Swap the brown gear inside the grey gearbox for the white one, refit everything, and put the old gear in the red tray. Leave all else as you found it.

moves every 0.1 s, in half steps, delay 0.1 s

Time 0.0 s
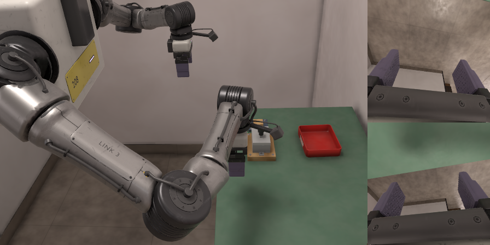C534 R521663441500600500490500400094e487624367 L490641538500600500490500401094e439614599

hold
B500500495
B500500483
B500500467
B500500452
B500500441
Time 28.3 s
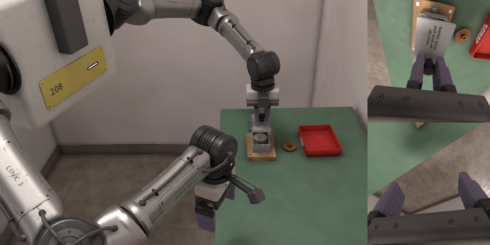C534 R506663399500600500452500412094e445624345 L548673500500600500599500490019e511602568

L500534500
L500518500501500498500
hold
hold
hold
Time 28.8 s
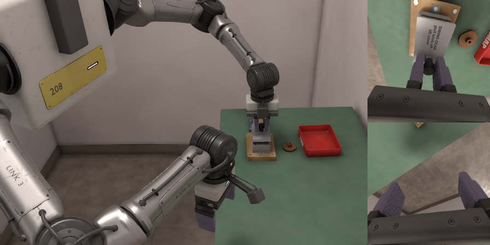C534 R506663399500600500452500412094e445624345 L548679499500600500599500490019e511604567

L500502500
L500506500
L499508502
L500508500
L500508500
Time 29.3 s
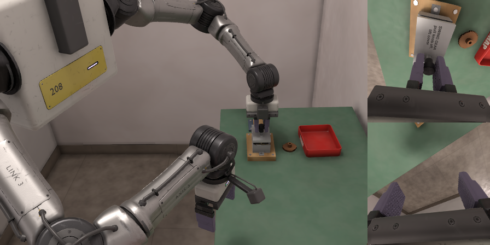C534 R506663399500600500452500412094e445624345 L547681500500600500599500490019e511605566

L500510500
L500510500
L500510500
L500506500
hold
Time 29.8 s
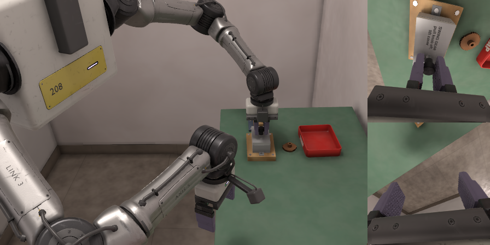C534 R506663399500600500452500412094e445624345 L547683500500600500599500490019e511606566

hold
L500500500500500500540
L500500500500500500540
L500500500500500500540
L500500500500500500540
L500500500500500500535
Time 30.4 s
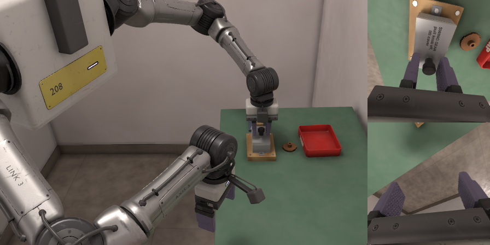C534 R506663399500600500452500412094e445624345 L547683500500600500599500490040e511606566

hold
hold
hold
L500502503
L501514508
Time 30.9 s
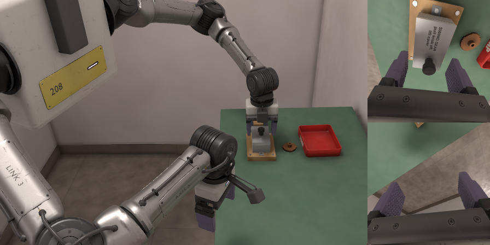C534 R506663399500600500452500412094e445624345 L547683500500600500599500490066e511606566

L503526515
L502530517
L502524514
L501514508
hold
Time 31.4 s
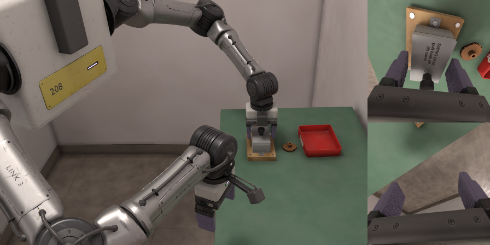C534 R506663399500600500452500412094e445624345 L548689503500600500599500490066e510608566

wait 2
L500500500500500500460
L500500500500500500460
L500500500500500500460
hold
L500500500500500500460
L500500500500500500490
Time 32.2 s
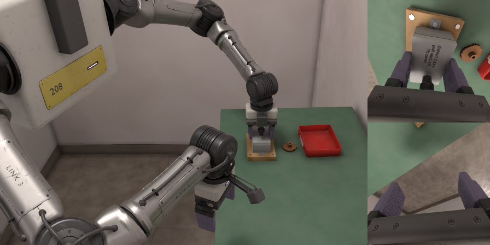C534 R506663399500600500452500412094e445624345 L548689503500600500599500490056e510608566

L500504500500500500490
L499512502500500500490
L497520500
L496526502
L497528500
hold
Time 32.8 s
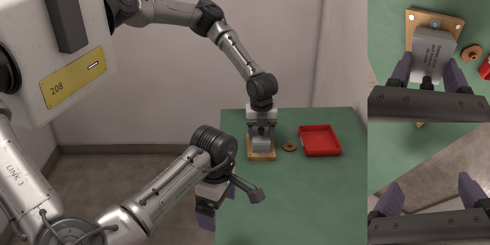C534 R506663399500600500452500412094e445624345 L548690503500600500599500490055e510608566

L497520500
L499504502
L502498501
L502496501
hold
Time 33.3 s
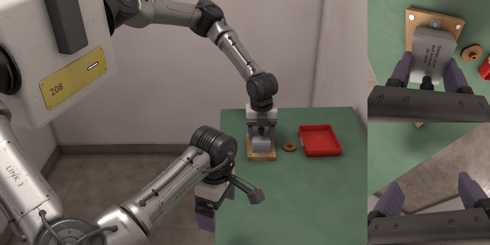C534 R506663399500600500452500412094e445624345 L548690503500600499599500490055e510608566

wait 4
L502494501
L503492503
hold
hold
hold
L502498501500500500500
hold
hold
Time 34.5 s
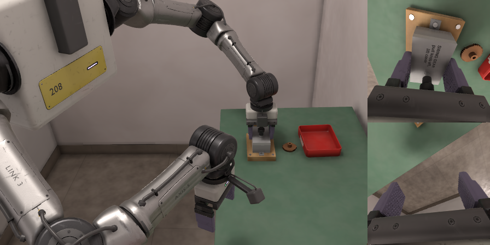C534 R506663399500600500452500412094e445624345 L548690503500600499599500490055e510608566

hold
L502500501
hold
hold
hold
L502500501500500500511
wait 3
L500500500
hold
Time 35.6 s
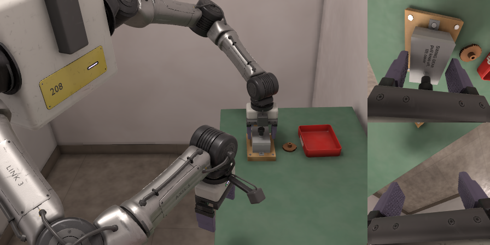C534 R506663399500600500452500412094e445624345 L548690503500600499599500490066e510608566

L498498499
L500484500
L500466503
L500444503
L502432501
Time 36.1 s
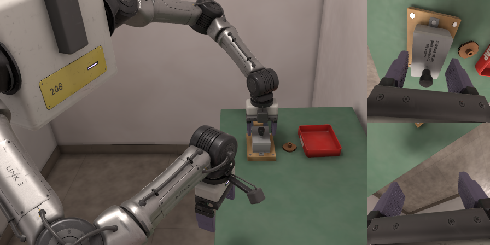C534 R506663399500600500452500412094e445624345 L548681504500600499599500490066e509604568

L510442500
L522462498
L548486495
L573506492
L586530492
